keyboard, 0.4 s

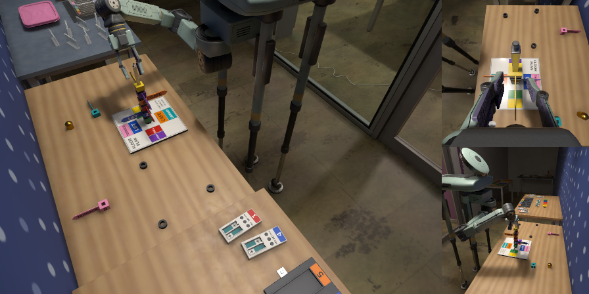R -338 696 982, 29 82 -49, -86 0 -51, 45. Base. Camera 944, 0 76 65, 100 0 0

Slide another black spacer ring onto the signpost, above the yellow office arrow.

> a1 r63 s2 q5
